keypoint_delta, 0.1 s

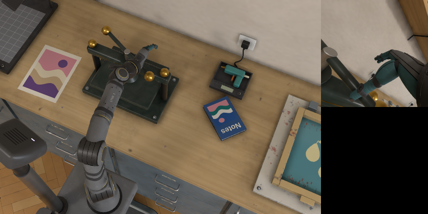R -43 1455 949, 32 85 42, 51 -53 68, 81, tips 25 -24 97, 18 89 104, 3 90 105. Camera 2645, 1 90 44, 100 -1 0

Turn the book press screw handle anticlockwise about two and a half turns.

R517451496503499502502497501t487511505i500500500m500500500
